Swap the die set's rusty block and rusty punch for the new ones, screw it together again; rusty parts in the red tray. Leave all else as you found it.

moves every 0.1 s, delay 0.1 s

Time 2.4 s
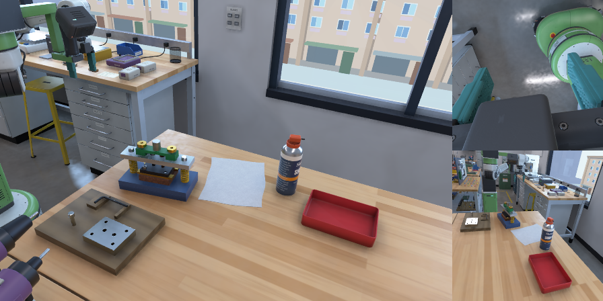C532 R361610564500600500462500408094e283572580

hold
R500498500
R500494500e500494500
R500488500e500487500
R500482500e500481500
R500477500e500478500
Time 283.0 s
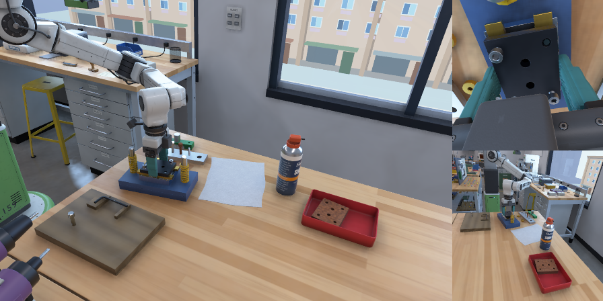C532 R450654467500600500476500403072e415593541

hold
R499500500
hold
hold
hold
R500488500
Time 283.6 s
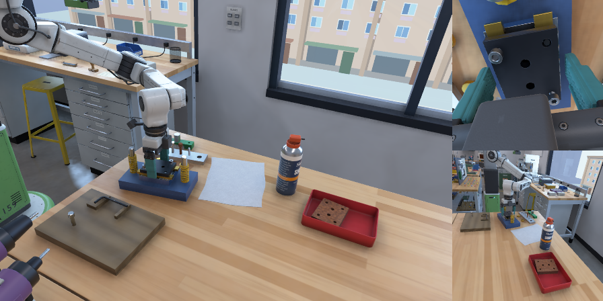C532 R450654467500600500476500403088e415594541

R499477500500497500460e505488503
R496471498500486500460
R491471496500474500460
R486473494500460500500
R483476493500450500460e499506496
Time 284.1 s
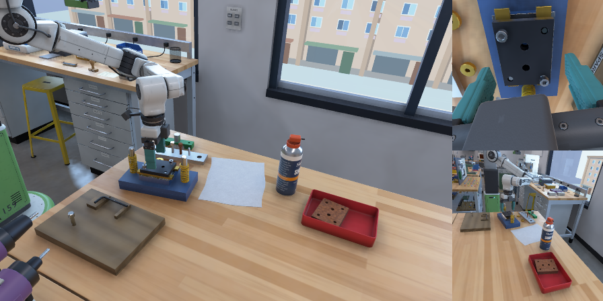C532 R448644466500600500495500400084e416591542

R482485493500448500460e505491500
R484496493500452501460e505490501
R489510496500467501500e500500500
R495518497500484500500
R498514499500495500500
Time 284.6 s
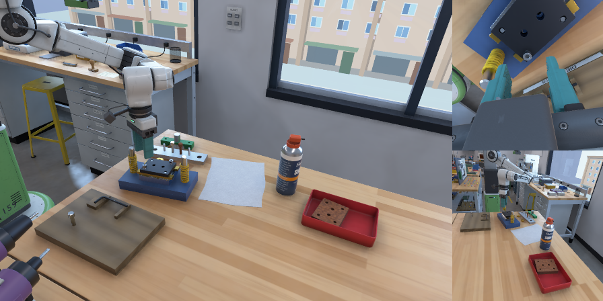C532 R441639463500600500569500427041e417590541

hold
hold
hold
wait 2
R500504500500488500500
R500509500500475500500
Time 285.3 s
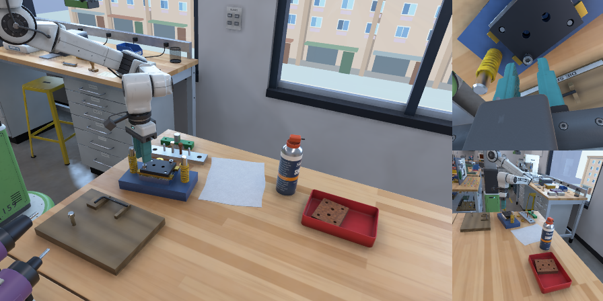C532 R440642463500600500572500430026e416592541

R500513500500462500500
R500515500500456500500e487523495
R500513500500462500500e489519495
R500509500500473500474e492513496
R500504500500486500500
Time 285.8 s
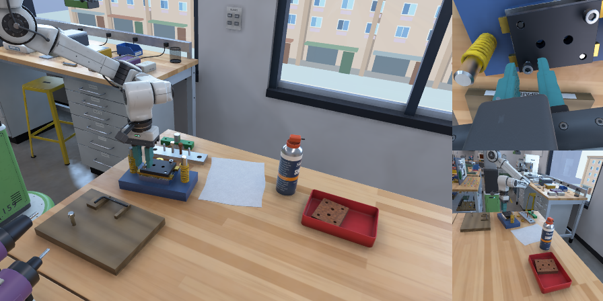C532 R440649463500600500599500484026e410602539

R500501500500495500500
hold
hold
hold
hold
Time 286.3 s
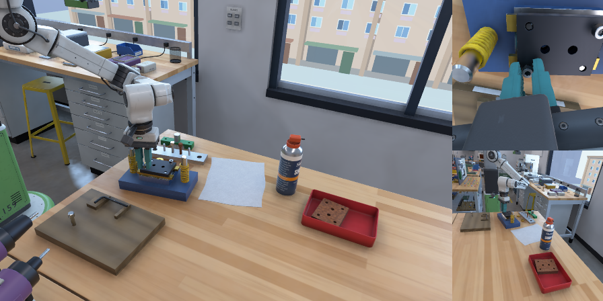C532 R440650463500600500600500497013e409604538

hold
hold
hold
R500499500500525499500
R500499500500550499500e511479507
R500500500500561500500
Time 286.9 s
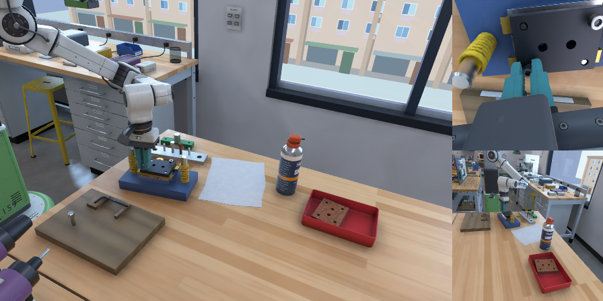C532 R440650463500600500597500474012e410603539

R500500500500561500500e514474507
R500500500500562500500
R500500500500562500500e513475504
R500500500500562499500
R500500500500562499500
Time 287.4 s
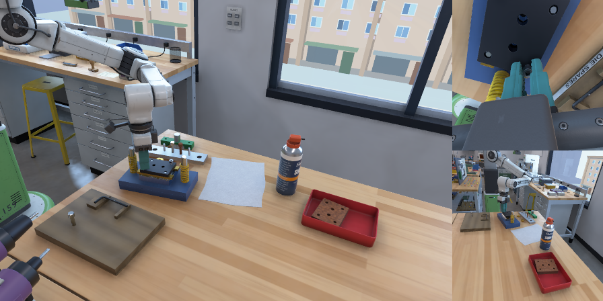C532 R440650463500600500520500402012e417590542

R500500500500562500500e510478501
R500500500500562500500
R500500500500562500500e509478500
R500500500500562500500
R500500500500562500500
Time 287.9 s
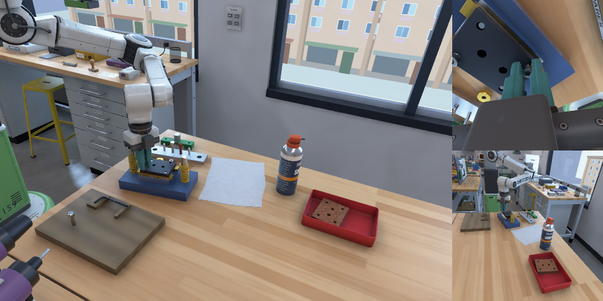C532 R440650463500600500420500440012e422579542

R500500500499562500500e506482499
R500500500499562500500
R500500500500563499500
R500500500500563499500e506485496
R500500500500562500500
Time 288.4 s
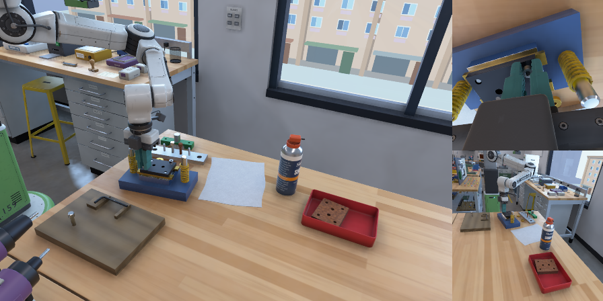C532 R440650463500600500411500546012e425570541

R500500500500562500500
R500500500499562499500e504486497
R500500500499561500500
R500500500500560500500e501496500
R500500500500559499500e499504500
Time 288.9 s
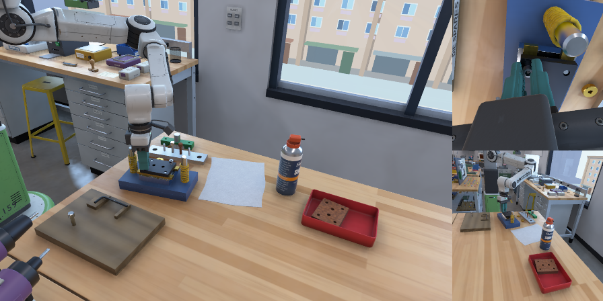C532 R440650463500600500501500600012e428563539

R500500500500558500510
R500500500500540500507
R500500500500517500500
hold
hold
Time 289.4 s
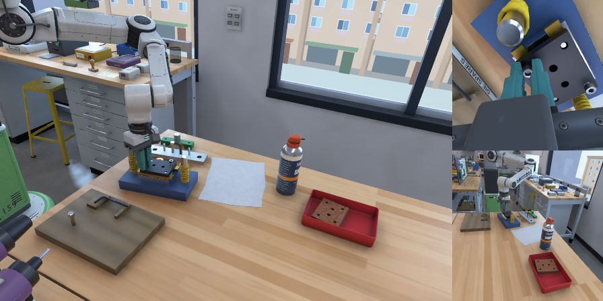C532 R440650463500600500563500577012e428563539

hold
R500499500500499500500
R500499500500480500500
R500499500500456500500
R499500500500442500500e496511504
